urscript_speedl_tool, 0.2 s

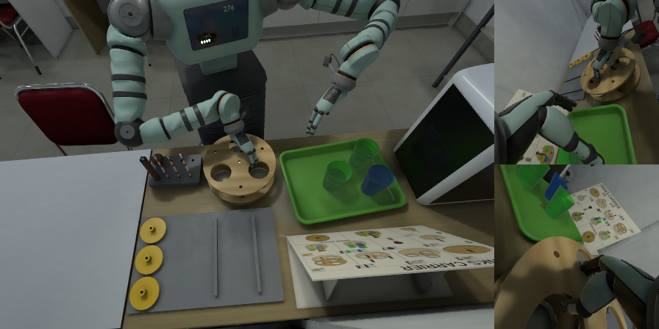R -29 692 449, -3 99 -14, 57 -9 -82, 31, tips 13 18 103, 19 64 104, 6 60 104. L 194 553 490, 0 100 0, 65 0 76, 81, tips 13 10 103, 18 -89 104, 3 -89 105. Base. Camera 756, -4 85 53, 100 4 0

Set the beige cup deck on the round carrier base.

speedl(in_tool([0.000, 0.000, 0.000, 0.00, 0.00, 0.00]), a=5) # right
rq_move(202) # right
set_thumb([0.000, 0.000, 0.000]) # right
set_index([0.000, 0.000, 0.000]) # right
set_middle([0.000, 0.000, 0.000]) # right
speedl(in_tool([0.000, 0.000, 0.000, 0.00, 0.00, 0.00]), a=5) # left
rq_move(0) # left
set_thumb([0.000, 0.000, 0.000]) # left
set_index([0.000, 0.000, 0.000]) # left
set_middle([0.000, 0.000, 0.000]) # left
set_base([0.000, 0.000, 0.00])
